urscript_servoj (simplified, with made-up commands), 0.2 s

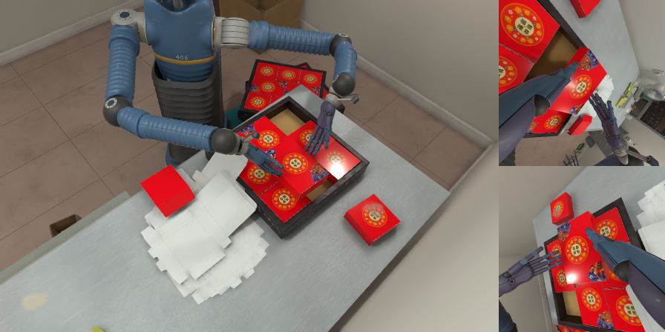R joints 97 -5 -74 66 115 -67 85, 657 445 1034, -75 62 -23, 52 34 -78, 31, tips 62 120 84, 27 160 111, 4 173 117, -18 163 112. L joints 142 104 -115 115 112 -56 135, 617 567 1058, 68 -73 7, -25 -14 96, 31, tips 62 -120 84, 27 -160 111, 5 -172 118, -18 -163 112. Torso joints 225. Camera 1461 357 2063, -56 0 -83, -5 100 3
right: servoj([1.6943, -0.0955, -1.2898, 1.1459, 2.0056, -1.1675, 1.4754])
right: rq_move(186)
right: set_thumb([0.062, 0.120, 0.084])
right: set_index([0.027, 0.160, 0.111])
right: set_middle([0.004, 0.173, 0.117])
right: set_ring([-0.018, 0.163, 0.112])
left: servoj([2.4864, 1.8154, -2.0071, 2.0124, 1.9561, -0.9691, 2.3498])
left: rq_move(187)
left: set_thumb([0.062, -0.120, 0.084])
left: set_index([0.027, -0.160, 0.111])
left: set_middle([0.005, -0.172, 0.118])
left: set_ring([-0.018, -0.163, 0.112])
set_torso([0.225])

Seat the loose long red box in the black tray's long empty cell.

right: servoj([1.7515, -0.1519, -1.4110, 1.0954, 2.1430, -1.0862, 1.4031])
right: rq_move(195)
right: set_middle([0.006, 0.166, 0.125])
right: set_ring([-0.018, 0.162, 0.112])
left: servoj([2.4810, 1.8846, -1.9950, 1.9894, 1.9863, -0.9930, 2.2702])
left: rq_move(195)
left: set_thumb([0.062, -0.121, 0.084])
left: set_index([0.027, -0.161, 0.111])
left: set_middle([0.005, -0.165, 0.126])
left: set_ring([-0.018, -0.162, 0.112])
set_torso([0.223])
